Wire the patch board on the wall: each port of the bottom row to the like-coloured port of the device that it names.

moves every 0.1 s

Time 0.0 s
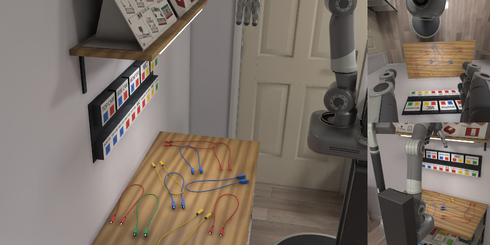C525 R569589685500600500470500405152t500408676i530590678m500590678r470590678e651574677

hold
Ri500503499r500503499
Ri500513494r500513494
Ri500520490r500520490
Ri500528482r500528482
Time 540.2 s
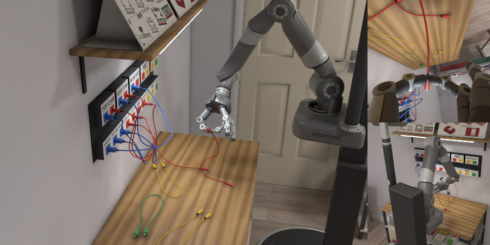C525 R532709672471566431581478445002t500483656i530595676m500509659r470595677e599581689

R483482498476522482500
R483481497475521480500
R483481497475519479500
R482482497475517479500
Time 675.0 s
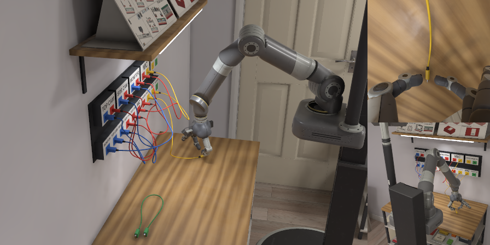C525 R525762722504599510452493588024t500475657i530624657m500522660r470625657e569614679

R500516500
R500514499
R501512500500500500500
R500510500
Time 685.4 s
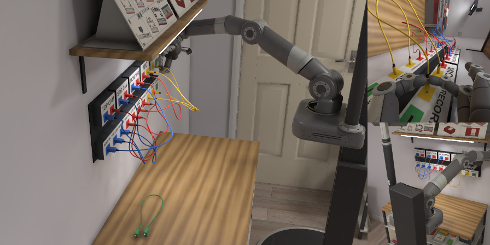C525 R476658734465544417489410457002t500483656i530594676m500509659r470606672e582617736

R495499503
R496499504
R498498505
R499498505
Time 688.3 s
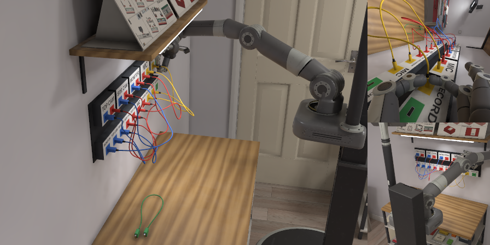C525 R473658736464544418489410457003t500483657i530594676m500510660r470606672e579624738

hold
hold
hold
R498500501
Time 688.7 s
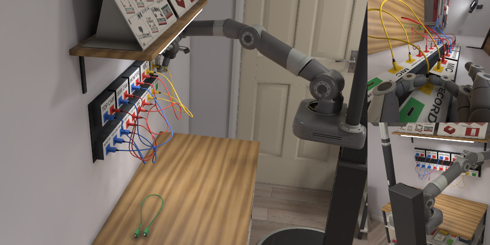C525 R473658736464544418489410457003t500483657i530594676m500510660r470606672e579624738

R501500500
R502500500
hold
hold
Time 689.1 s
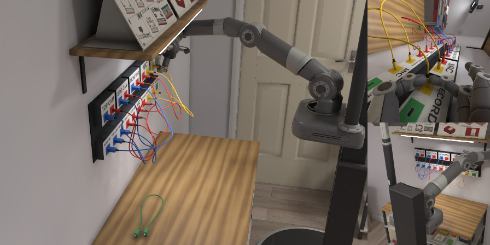C525 R474658736464544418489410457003t500483657i530594676m500510660r470606672e580621738

hold
hold
Rt500509495m500484490r500501499
Rt500499500m500499500r500501500
Rt500498500m500501500
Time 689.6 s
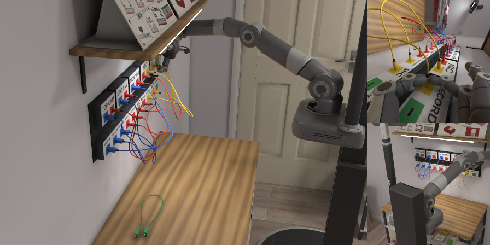C525 R474658736464544418489410457003t500483657i530594676m500510660r470605673e581621738

Rt500497500m500503500r500502499
Rt500496500m500503500
Rt500492500i500509496m500510499r500506496
Rt500494500i500516492m500511499r500511492
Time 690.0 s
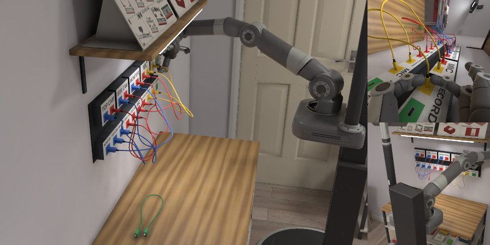C525 R474658736464544418489410457012t500479657i530596675m500514661r470607671e581621738

Rt500497500i500521488m500508499r500513490
Ri500519487m500503500r500512490
Ri500514490r500508493
Rt500501501i500510492r500506495
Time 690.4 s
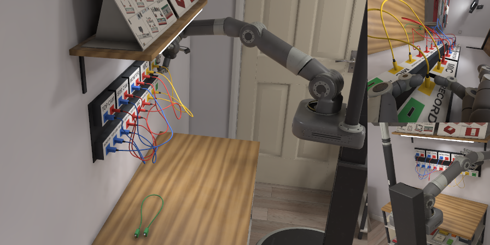C525 R474658736464544418489410457023t500476657i530618662m500522660r470621660e581621738

hold
hold
hold
Ri500501499
R501499502
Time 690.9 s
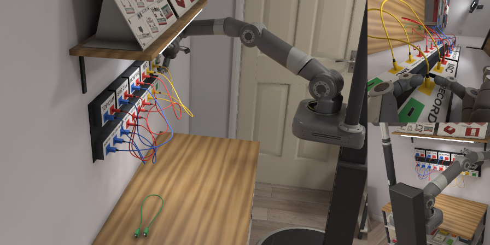C525 R474658736464544418489410457022t500476658i530624657m500522660r470625657e581621738

R503497506
R506494511
R511492514
R516493516
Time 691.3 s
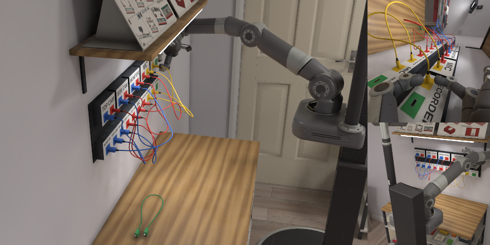C525 R476656740464544418489410457022t500476658i530625657m500522660r470624657e582620740

R526494518
R537498519
R545499516e525466500
R549500512
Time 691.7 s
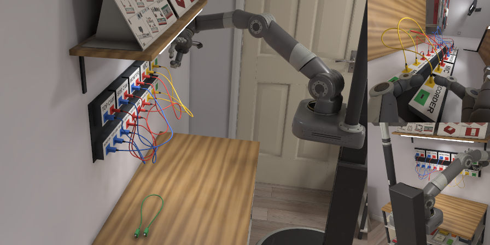C525 R491654748463544418490410457022t500476658i530625657m500522660r470624657e592609741

R552501506
R557503500e539464498
R560504494501499498500e546465500
R561505489501498497500e548469499
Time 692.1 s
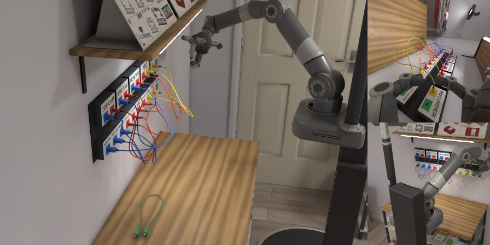C525 R512655749462544418489410457022t500476658i530625657m500522660r470624657e609593740

R558509481502498492500e538472489
R552515471504497484500
R544520459507496476500
R537525451511497470500
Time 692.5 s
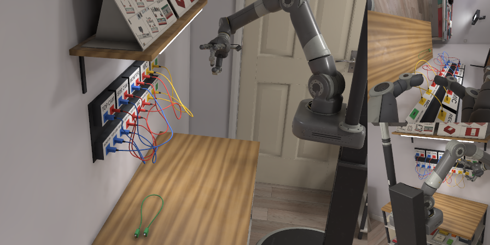C525 R539662736475555421472417451022t500476658i530625657m500522660r470624657e621580730

R532529448516498468500
R528531447519498470500
R523532449522499473500
R519533451524501477500
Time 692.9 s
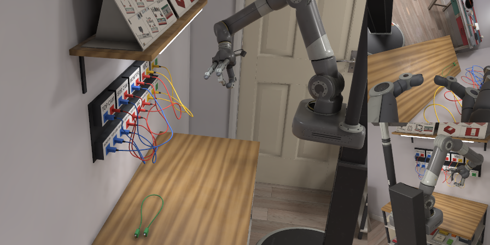C525 R552676714506579439442453433022t500476658i530625657m500522660r470624657e622573712

R514533452526502482500
R510534454527502486500
R505534456527502491500
R500534459526502496500
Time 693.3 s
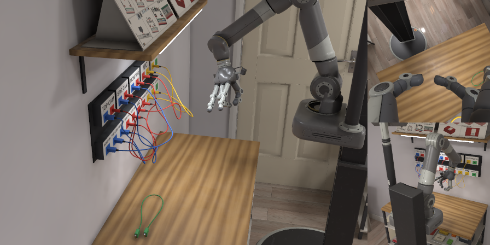C525 R557692695524593474434496425022t500476658i530625657m500522660r470624657e621571699

R495533460525502500500
R490534460524502504500
R485535461523501508500
R481535462520500511500
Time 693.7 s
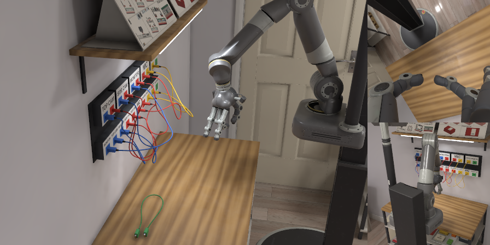C525 R553707678520598509432520430022t500476658i530625657m500522660r470624657e612574687

R477535462517499514500
R471537462515498516500
R467539461512497518500
R462541459508496521500
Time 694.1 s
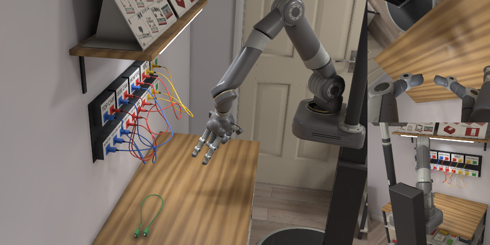C525 R541724662498595532429521433022t500476658i530625657m500522660r470624657e599583669

R458542459505495522500
R454543459501494522500
R451543460498493521500e492541440
R450539465496493518500e495543446
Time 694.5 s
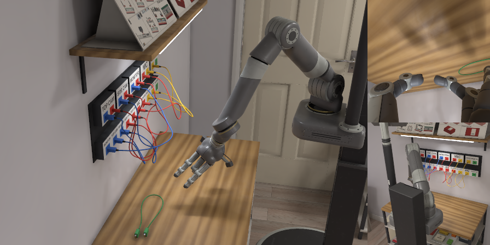C525 R520743643467588533431501428022t500476658i530625657m500522660r470624657e592599645

R451533473495493514500e493542459
R452525485496495509500
R454518493497497506500
R456514500
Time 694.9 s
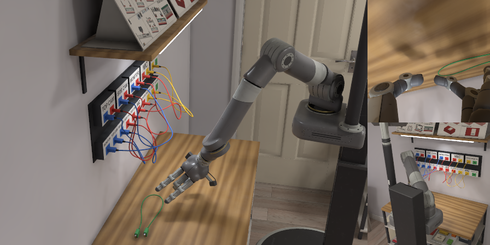C525 R500754634453584526437488423022t500476658i530625657m500522660r470624657e586615635

R459511503
R462508506
R467507505
R478505504
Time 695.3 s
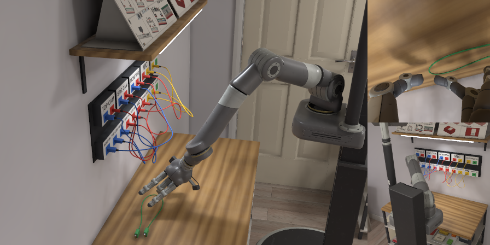C525 R484759634452584525437488423022t500476658i530625657m500522660r470624657e577625640

R488503502
hold
hold
hold
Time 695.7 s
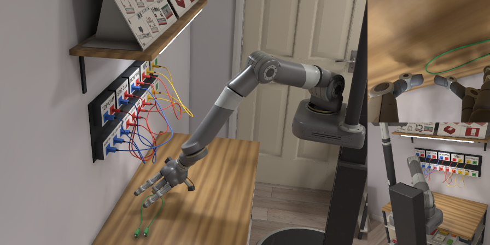C525 R481760635452584525437487423022t500476658i530625657m500522660r470624657e575627641

hold
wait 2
R499501500500500499500t500501499m500498499
R499503500499501498500t500506497i500496504m500491496r500498502
R498507499497504495500t500502499i500500501m500497499r500500499
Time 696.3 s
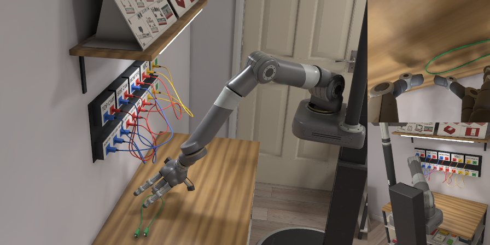C525 R481760635453585525437488424019t500477657i530624657m500520659r470624658e574628642

R497510497496506492500t500507497i500495504m500490496r500497502
R497513498496506491500t500500501i500501499m500500501r500501499
R498513498496505492500t500504499i500499501m500493498r500501499
R499511499498503495500t500498502i500503497m500505503
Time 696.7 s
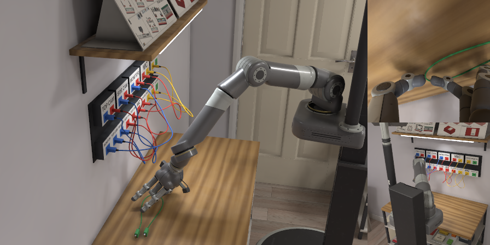C525 R480766634466591524429492430009t500481656i530620661m500514657r470620661e568635650

R500509500i500505496r500505496
R503506503499500500500i500505496
R507505506499500499500
R511503509499500498500i500504496r500504496
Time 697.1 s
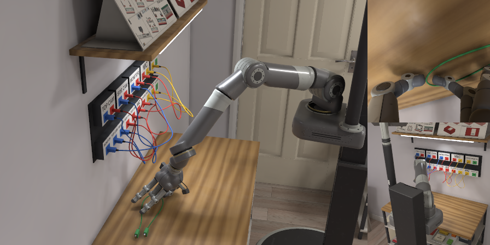C525 R481768634468592522428491431014t500481657i530624657m500518660r470622660e567636651

R516502512499500498500
R519502515499500498500t500497502i500501499r500503497
R521502516498501497500i500499501r500505496
R522501517t500497503
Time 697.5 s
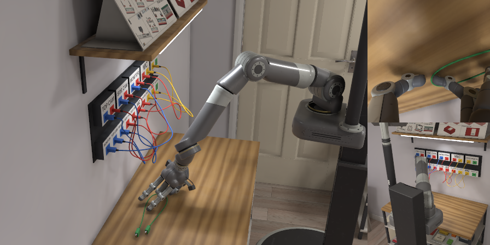C525 R488768640471593520428492431014t500481656i530626655m500519660r470622660e568630655

R522502518498501498500t500496503r500503497
R523502517498501497500t500496503
R523502517498501497500t500496503
R523502517498501498500t500496503
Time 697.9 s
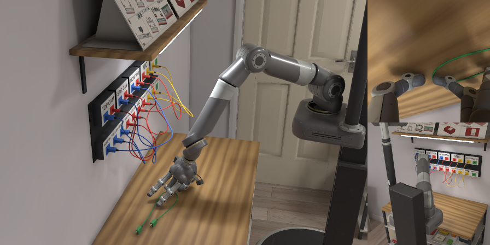C525 R498768647474595518427493432014t500481657i530625656m500519660r470625657e569623658

R524502518499501498500
R526502520499501498500t500495503
R527502521498501498500
R530502522498502498500t500495503
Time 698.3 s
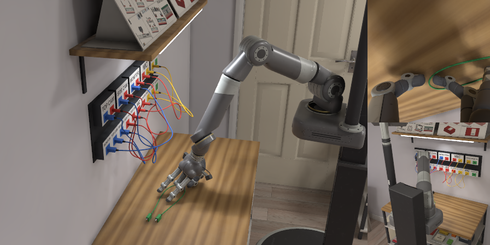C525 R508768654477596516426493433015t500480657i530625657m500519660r470625657e571617661

R531502523499502498500
R532502523499501498500t500496503
R532502523498501498500t500496503
R533502523498502498500
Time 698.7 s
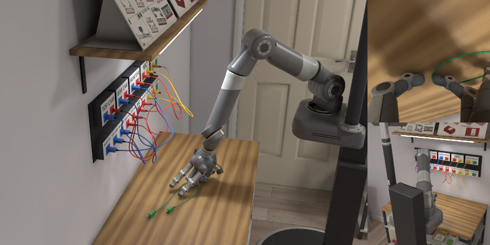C525 R521768663479597514424493435016t500479658i530625657m500519660r470625657e575611663

R533503523t500496503
R532503523499501499500
R533502523499502498500
R533502524498502498500t500496504
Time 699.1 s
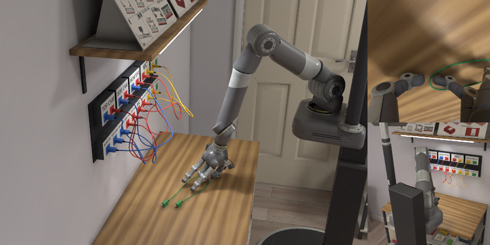C525 R533768672481597512423493436016t500479658i530625657m500519660r470625657e578607661

R532502523498502499500
R533502523499502499500
R532503522499501498500
R532503523499501498500e502503491
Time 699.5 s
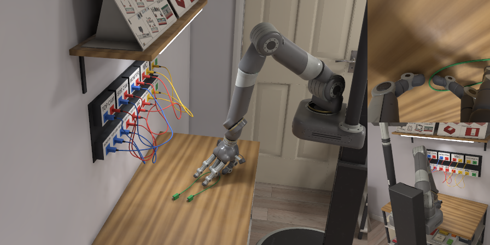C525 R548768682484598510421493438015t500480658i530625657m500519660r470625657e580605658

R532503524499502498500t500495503e501505490
R532502522499502498500
R529502520499502499500
R524503517499501499500t500495503
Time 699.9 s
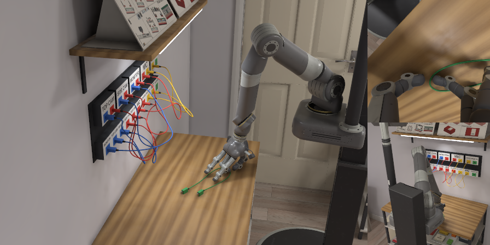C525 R561768691486599509420494441016t500480658i530625657m500519660r470625657e580606656

R519502513
R512502509m500499501
R506502505t500495503
hold
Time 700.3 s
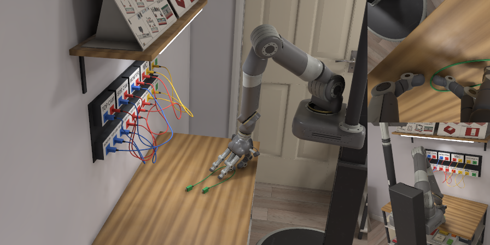C525 R566768695486599508420494441016t500479658i530625657m500519660r470625657e580607656

hold
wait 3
Rt500491502m500503500
R500502500t500490502m500504500
R497500497m500504500
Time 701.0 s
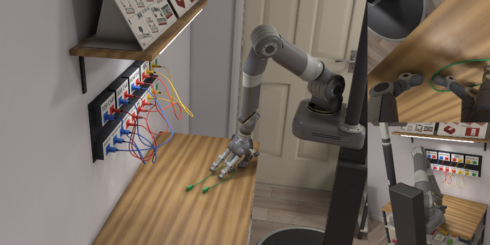C525 R565768694487599509420494441023t500475658i530625657m500521660r470625657e580607656

R494496495t500492502
R493485494499500500500
R492475494499499500500t500501500
R487473490498492501500t500505499
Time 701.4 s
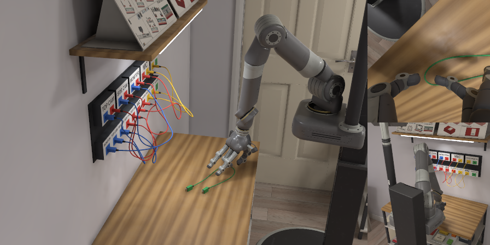C525 R562761691486599507421494439030t500470659i530625657m500523660r470625657e584599662

R479477484497483502500t500506498m500499500e514475528
R468484476496471503500e507486521
R460489470495462505500e501496512
R456492466495458508500e497503502
